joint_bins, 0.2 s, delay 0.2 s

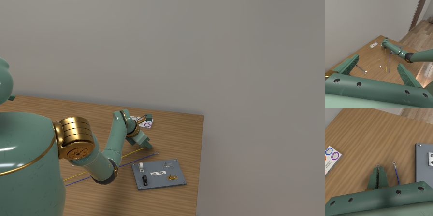R joints 27 19 22 71 7 -90 -103, 472 -609 20, 13 -57 -81, -97 -24 2, 4. L joints 104 29 -70 128 91 -64 -139, 365 -79 461, 30 -81 -50, -94 -18 -28, 110. Torso joints 357. Base. Camera -1073 -70 1306, 78 -30 -56, -33 -94 5

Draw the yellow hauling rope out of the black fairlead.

128 128 128 127 128 129 128 47 128 128 128 128 128 128 128 255 128 128 128 128
